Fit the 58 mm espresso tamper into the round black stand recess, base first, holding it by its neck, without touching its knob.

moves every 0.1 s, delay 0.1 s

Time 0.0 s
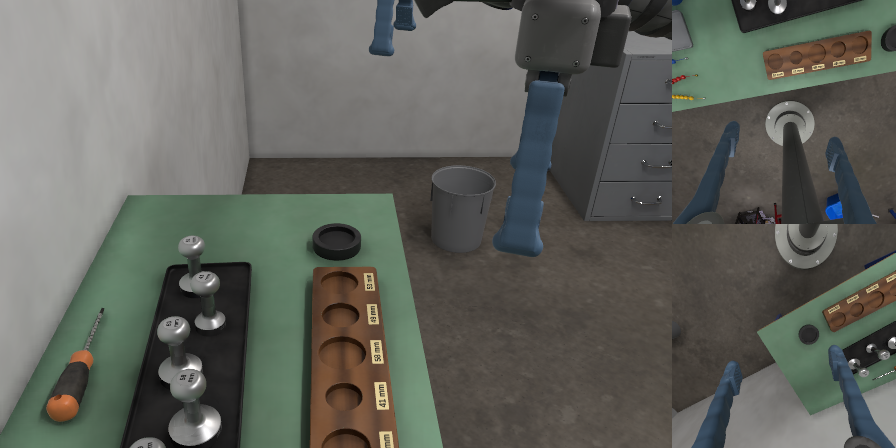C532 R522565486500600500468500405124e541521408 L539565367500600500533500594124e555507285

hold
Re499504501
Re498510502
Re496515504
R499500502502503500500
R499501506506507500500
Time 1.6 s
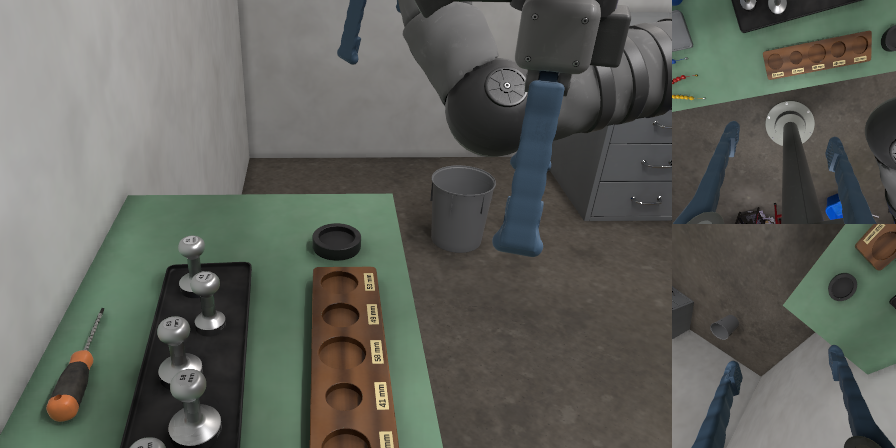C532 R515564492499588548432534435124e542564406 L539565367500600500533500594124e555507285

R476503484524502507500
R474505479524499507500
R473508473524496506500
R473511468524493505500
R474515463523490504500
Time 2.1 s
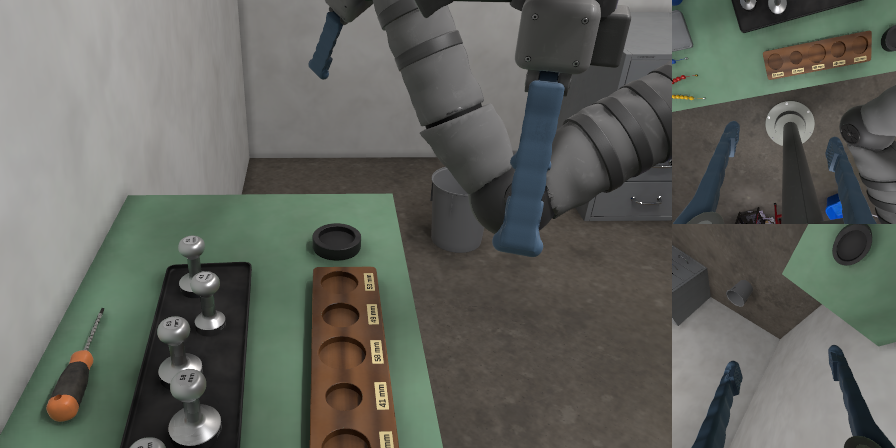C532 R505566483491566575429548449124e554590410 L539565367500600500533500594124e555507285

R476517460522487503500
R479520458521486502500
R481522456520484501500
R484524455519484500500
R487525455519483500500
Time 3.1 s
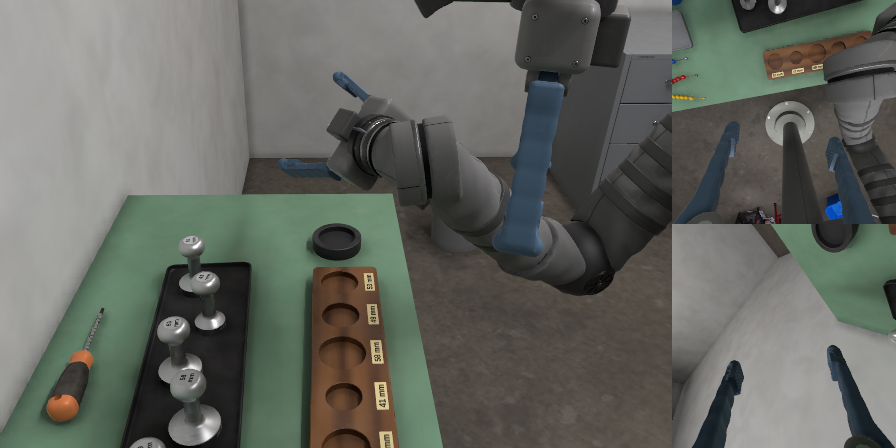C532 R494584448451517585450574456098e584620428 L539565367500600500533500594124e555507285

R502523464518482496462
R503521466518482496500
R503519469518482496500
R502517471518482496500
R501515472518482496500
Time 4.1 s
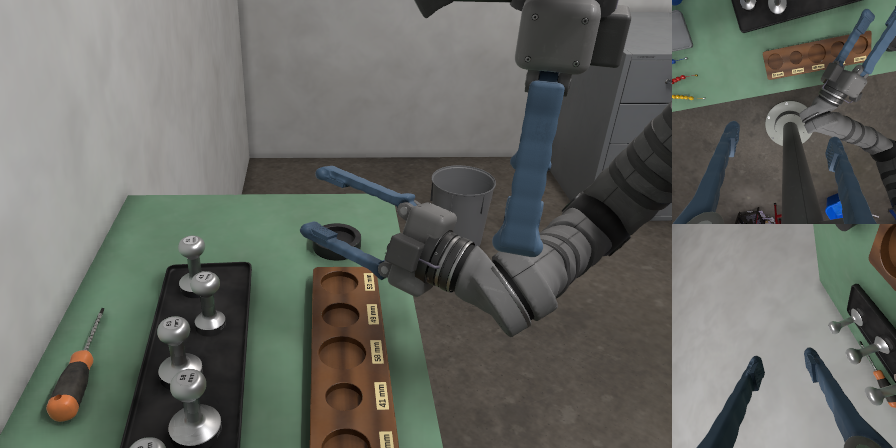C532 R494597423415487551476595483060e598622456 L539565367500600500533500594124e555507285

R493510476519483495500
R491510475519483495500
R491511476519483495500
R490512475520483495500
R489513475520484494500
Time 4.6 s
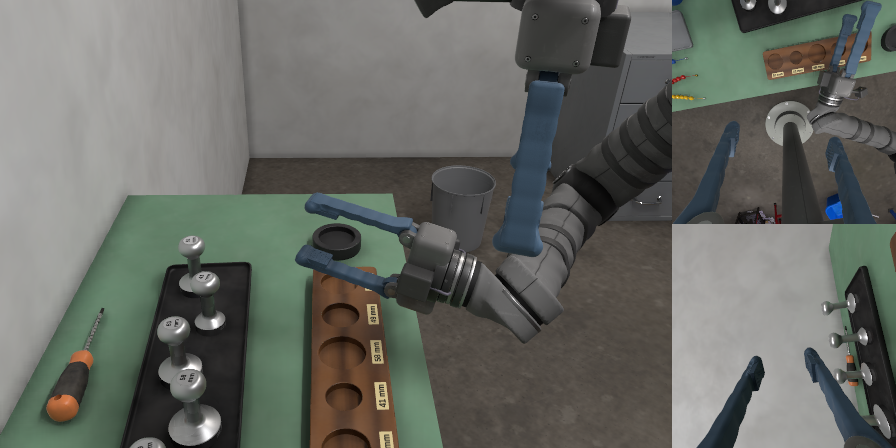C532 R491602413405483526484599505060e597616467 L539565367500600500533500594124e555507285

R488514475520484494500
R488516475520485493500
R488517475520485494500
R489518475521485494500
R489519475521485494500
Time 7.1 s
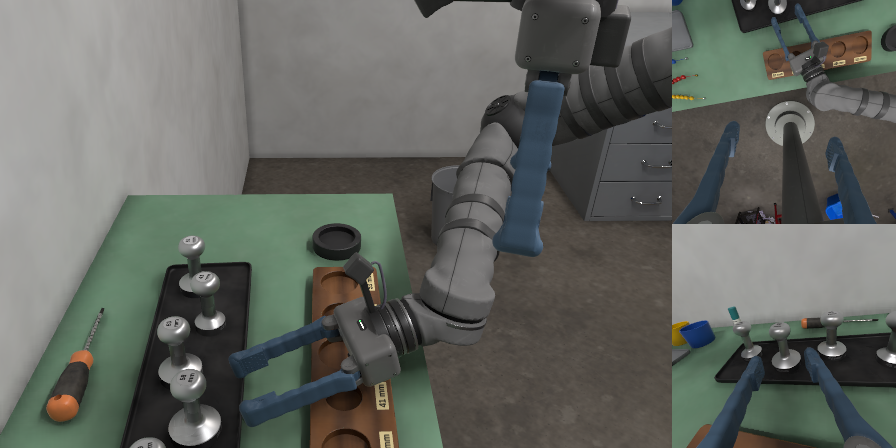C532 R474631378407524472471501596060e567591470 L539565367500600500533500594124e555507285

hold
hold
R493503498
R484505495
R473507492
R466508489
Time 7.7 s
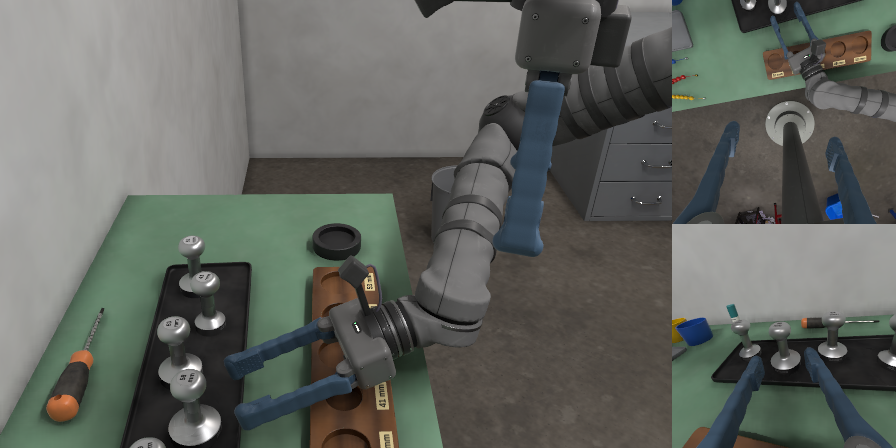C532 R471632377407524472471500596060e565592467 L539565367500600500533500594124e555507285

R465507490
R469505491e486498478
R476502493
R483501495
hold
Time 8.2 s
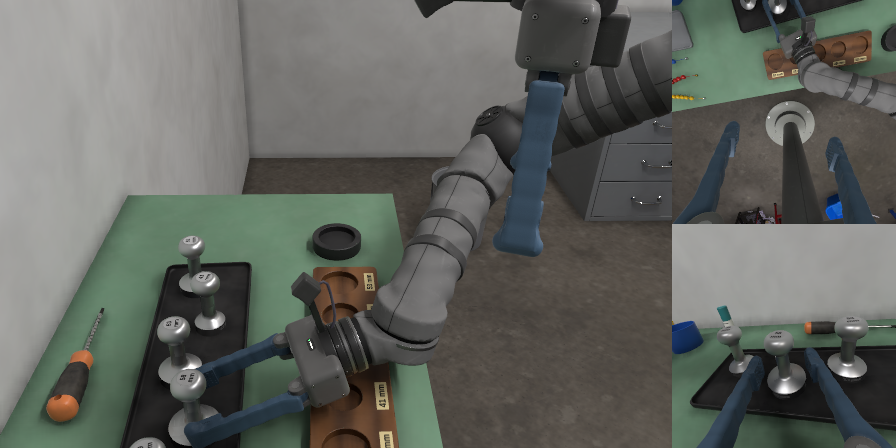C532 R458634373407524472471500596060e560592459 L539565367500600500533500594124e555507285

hold
hold
R499500500500500500460
R499500500500500500460
R500500500500500500460
hold
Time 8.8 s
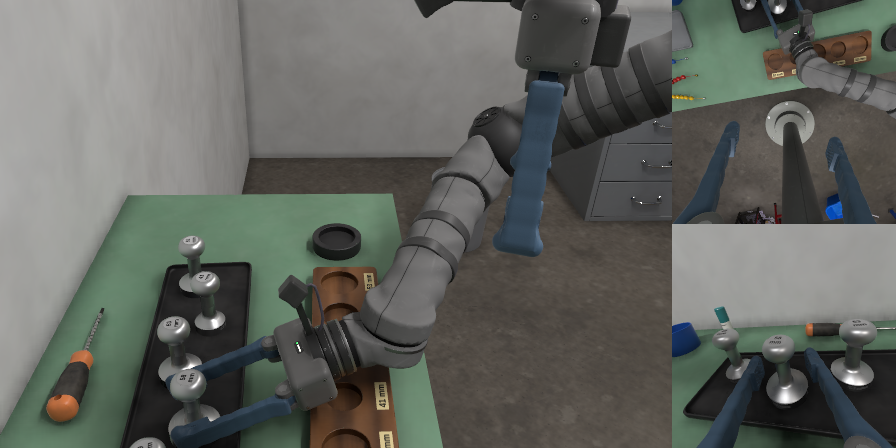C532 R457634373407524472471500596060e560592458 L539565367500600500533500594124e555507285

hold
R500500500500500500460
hold
hold
hold
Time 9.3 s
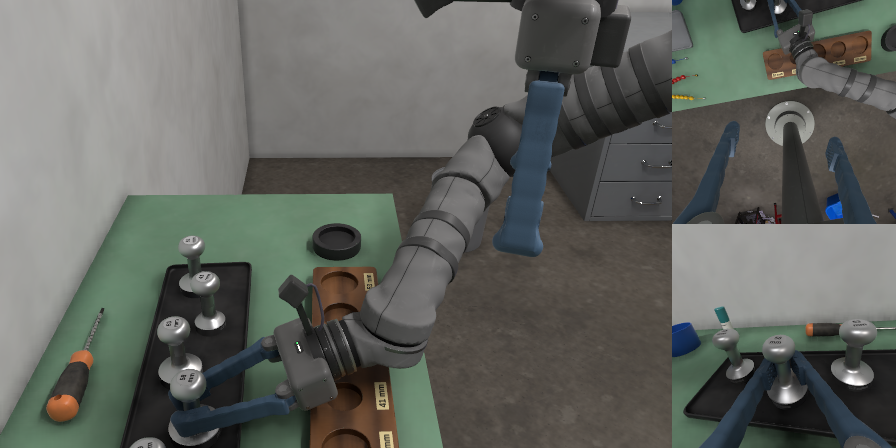C532 R457634373407524472471500596018e560592458 L539565367500600500533500594124e555507285

hold
hold
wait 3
R500493500500501500500
R501486502500502500500
R504476507500503500500
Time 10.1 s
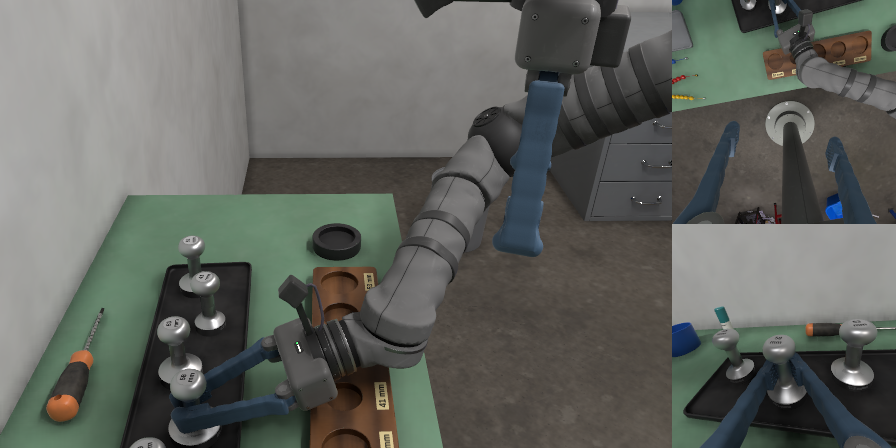C532 R457633373407524473472500596010e560591458 L539565367500600500533500594124e555507285

R509471514500504500500
R517471526500505500500
R523474538500506500500e511485536
R527481550500507500500e517486542
R528486557500508500500e522487544
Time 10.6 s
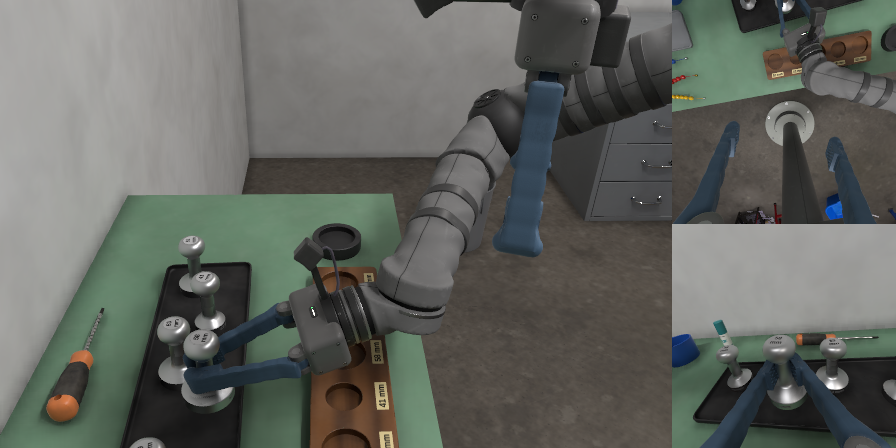C532 R463623382405525478478500598010e562586470 L539565367500600500533500594124e555507285

R529491561500508500500e527489544
R528494563500508501500e530488543
R527496565500508501500
R526497565500509500500
R525497566500509500500
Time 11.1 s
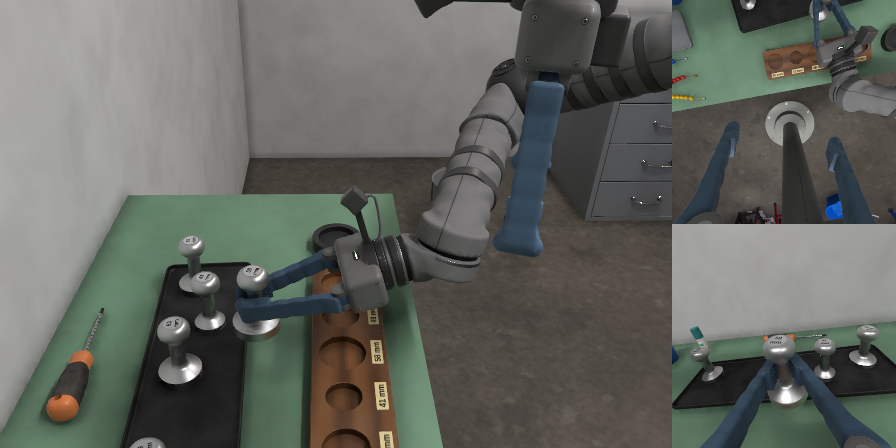C532 R474620407404524489489500599010e574581488 L539565367500600500533500594124e555507285

R524499566500509500500
R523500566500508501500e534480534
R523500566500508500500e534477532
R523500566500508500500e533475530
R524501566500508500500
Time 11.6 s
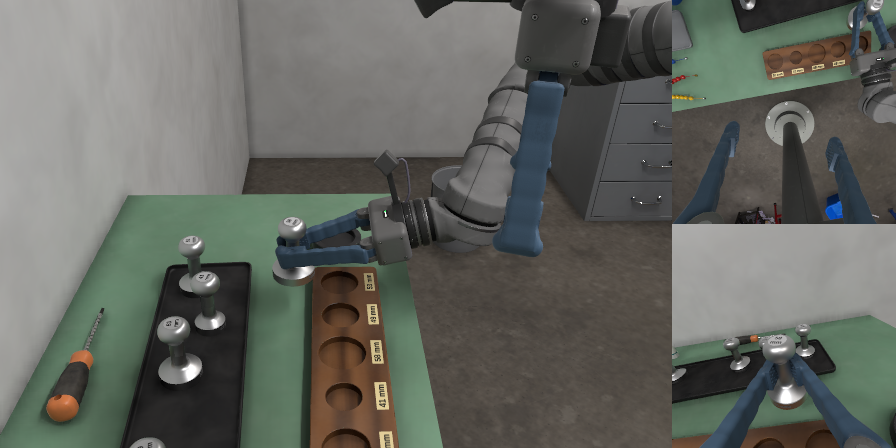C532 R485619437403524501501500600010e589572502 L539565367500600500533500594124e555507285

R524502566501509500500
R524503564501508500500
R522505559500508500500
R519507552500507500500
R515511540
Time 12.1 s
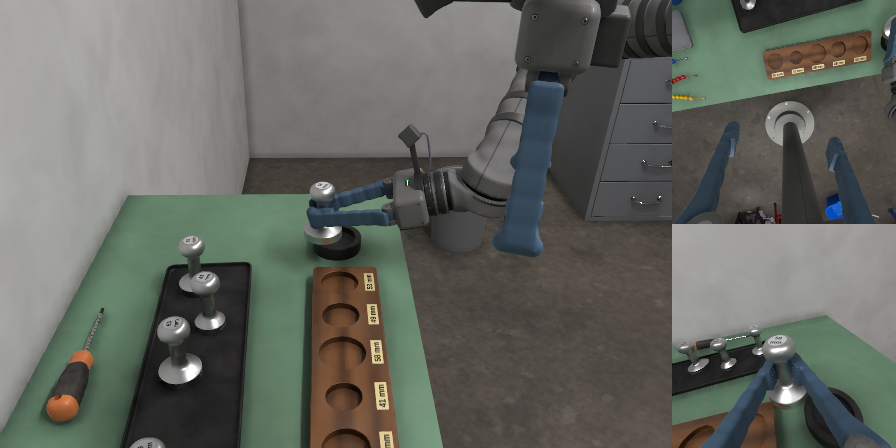C532 R493621460404524511511500599010e602563511 L539565367500600500533500594124e555507285

R511515529
R507515517
R504512508
R501507503
hold
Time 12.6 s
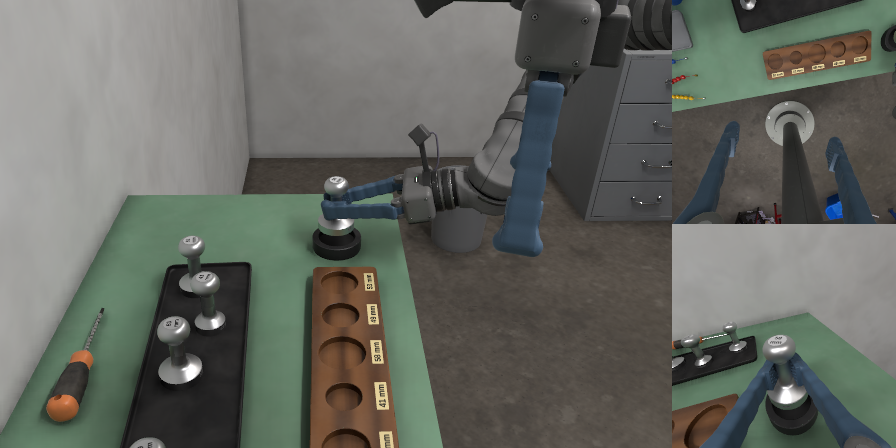C532 R497626470404524514514500599010e605562512 L539565367500600500533500594124e555507285

hold
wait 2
R501501500
R501503500
R501505500
R500507500
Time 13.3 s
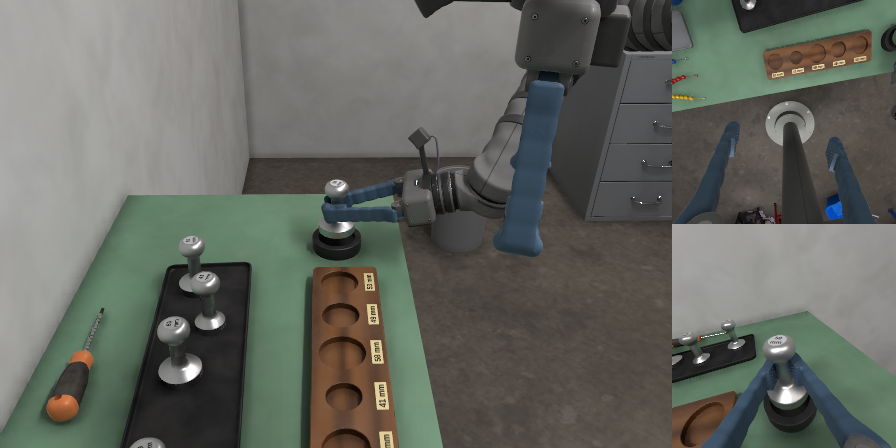C532 R497627470404524514514500599010e604563512 L539565367500600500533500594124e555507285

R500507500
R500507500
R500507500
R500507499
R500508499
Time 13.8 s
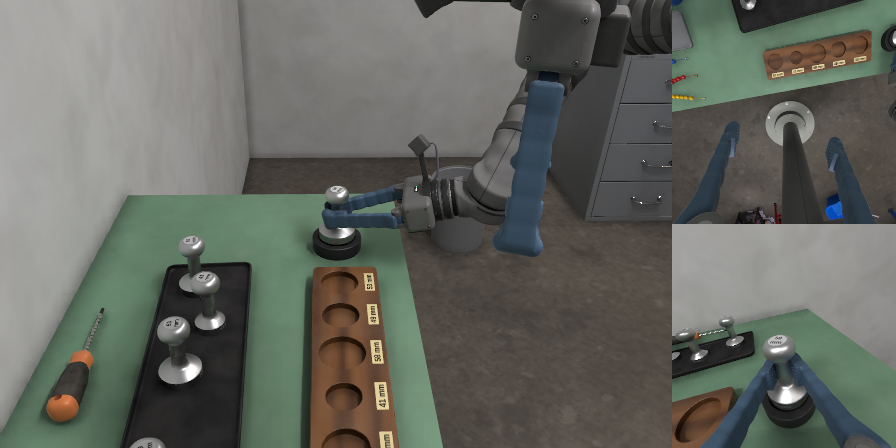C532 R497630470404524514514500599010e604565511 L539565367500600500533500594124e555507285

R501507500
R501506501
hold
R500502500
hold
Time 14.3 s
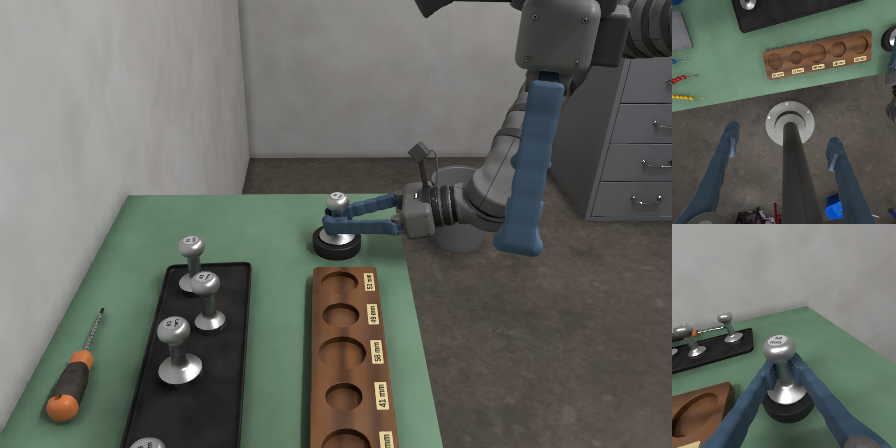C532 R497632470404524514514500599010e603566511 L539565367500600500533500594124e555507285

hold
R500500500
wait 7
R500500500500500500540
R500500500500500500540
R500500500500500500540
R500500500500500500540
R500500500500500500540
R500500500500500500540
R500500500500500500540
R500500500500500500534
hold
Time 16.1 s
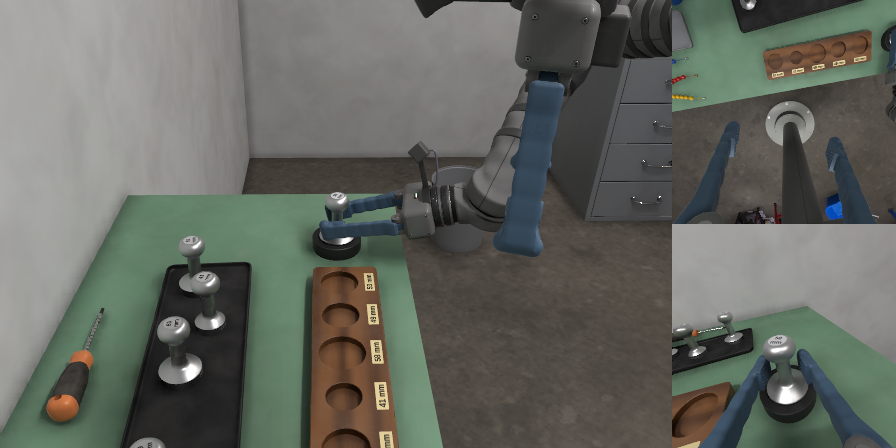C532 R497632470404524514514500599050e603566511 L539565367500600500533500594124e555507285

hold
hold
hold
R501500500
R509499498
R519497497
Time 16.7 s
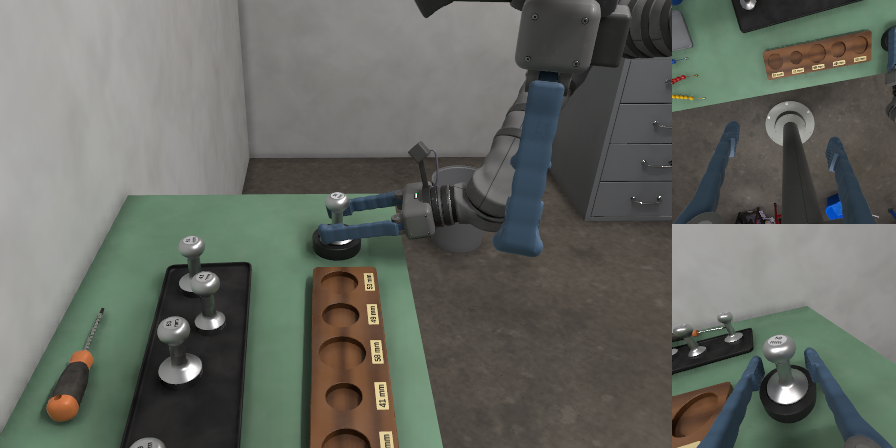C532 R498632470404524514514500599060e604566511 L539565367500600500533500594124e555507285

R534493495
R544488493
R551482492
R552477492
R545476493
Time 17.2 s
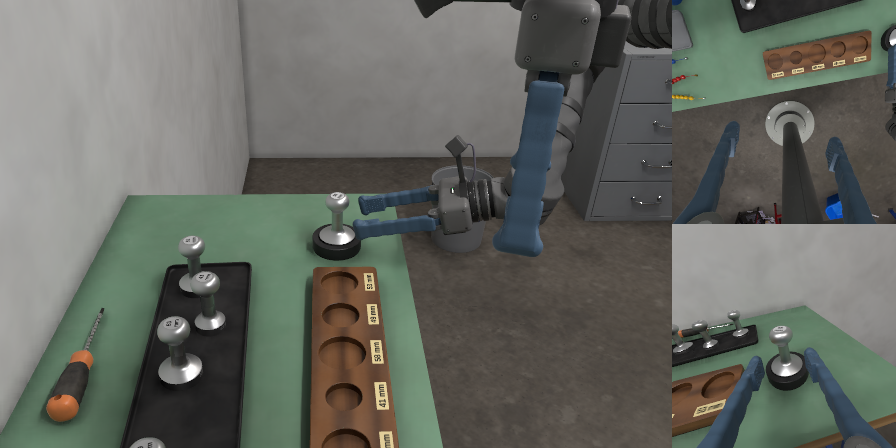C532 R515627467404525514514500599060e611559514 L539565367500600500533500594124e555507285

R535479495
R521486496
hold
hold
R501499500
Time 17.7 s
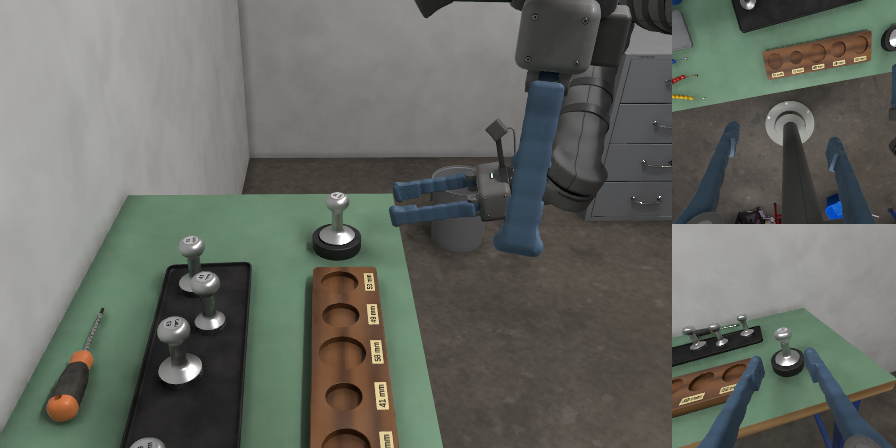C532 R524621466404524514514500599060e615554516 L539565367500600500533500595124e555507285

hold
hold
hold
hold
hold
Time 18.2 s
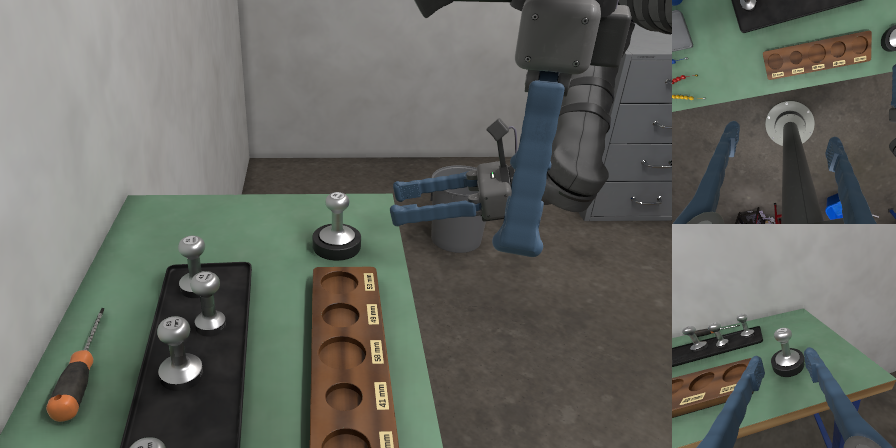C532 R524621466404524514514500599060e615554516 L539565367500600500533500594124e555507285

hold
hold
